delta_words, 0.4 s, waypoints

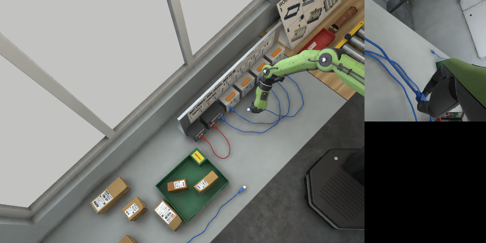R 129 1518 594, -46 89 -1, -2 -3 -100, 2, tips 15 36 124, 16 60 126, 6 45 63, -10 43 55. Base. Camera 1621, -14 93 33, 99 15 0

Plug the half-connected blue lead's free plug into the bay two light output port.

R left 31 down 28 away 26 tipaway 3 cw 13 tipleft 9 close 2t503518493i503482493m500500500r500500500 B500500500
